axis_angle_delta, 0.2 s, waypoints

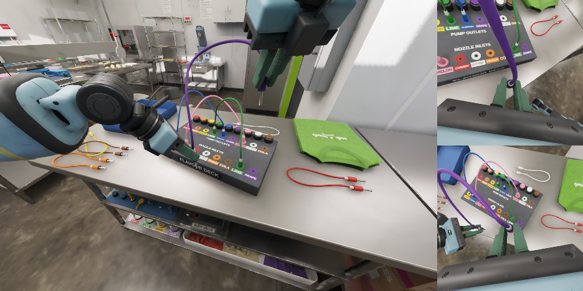R 504 -85 1219, 51 8 -86, 22 -97 4, 14. L 509 69 1033, 24 -56 -79, -86 -51 11, 14. Base. Head 0 37. Camera 214 0 1284, 80 0 -60, 0 -100 0

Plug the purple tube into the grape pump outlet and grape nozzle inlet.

right position: 1.8 0.9 -2.4; rotation: 0.08 -0.12 -0.99 12.7; gripper: 0.0
left position: 1.9 1.9 0.5; rotation: 0.64 -0.77 0.00 1.2; gripper: 0.0
head: -0.2 0.0
